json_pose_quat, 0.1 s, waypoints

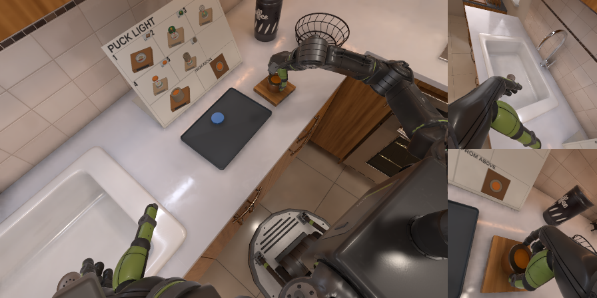R 543 -211 51, 1 0 -100, 96 -27 1, 38, tips 16 10 124, 15 81 125, 7 45 63, -10 43 55, -22 42 50. L 304 375 351, 80 -19 -56, 0 -95 32, 96, tips 15 12 123, 21 -106 124, 4 -106 125, -13 -107 122, -28 -104 102. Base. Camera 183 267 684, 38 -24 -90, -62 -78 -5
{"right": {"position": [0.543, -0.211, 0.051], "rotation": [0.001, 0.796, 0.605, 0.006], "gripper": 0.038, "thumb": [0.016, 0.010, 0.124], "index": [0.015, 0.081, 0.125], "middle": [0.007, 0.045, 0.063], "ring": [-0.010, 0.043, 0.055], "little": [-0.022, 0.042, 0.050]}, "left": {"position": [0.304, 0.375, 0.351], "rotation": [0.144, 0.882, 0.070, 0.444], "gripper": 0.096, "thumb": [0.015, 0.012, 0.123], "index": [0.021, -0.106, 0.124], "middle": [0.004, -0.106, 0.125], "ring": [-0.013, -0.107, 0.122], "little": [-0.028, -0.104, 0.102]}, "base": [0.000, 0.000, 0.000]}

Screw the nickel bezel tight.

{"right": {"position": [0.543, -0.212, 0.054], "rotation": [0.002, 0.798, 0.603, 0.006], "gripper": 0.054, "thumb": [0.016, -0.002, 0.124], "index": [0.015, 0.094, 0.125], "middle": [0.007, 0.044, 0.067], "ring": [-0.010, 0.042, 0.058], "little": [-0.022, 0.041, 0.053]}, "left": {"position": [0.305, 0.375, 0.350]}, "base": [0.000, 0.001, 0.001]}
